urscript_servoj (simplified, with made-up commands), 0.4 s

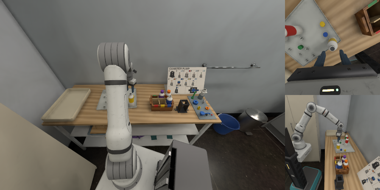R joints 69 28 98 0 54 30, 252 -508 206, 0 0 -100, -99 16 0, 46. Torso joints 534. Base. Head -72 43. Camera -51 71 750, 22 -70 -68, -95 -31 0
servoj([1.2106, 0.4941, 1.7098, 0.0016, 0.9402, 0.5178])
rq_move(147)
set_torso([0.534])
set_base([0.000, 0.000, 0.0000])
set_head([-1.2582, 0.7511])

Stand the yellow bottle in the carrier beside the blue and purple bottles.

servoj([1.2106, 0.5521, 1.7401, 0.0020, 0.8526, 0.5175])
set_base([0.000, 0.000, 0.0004])
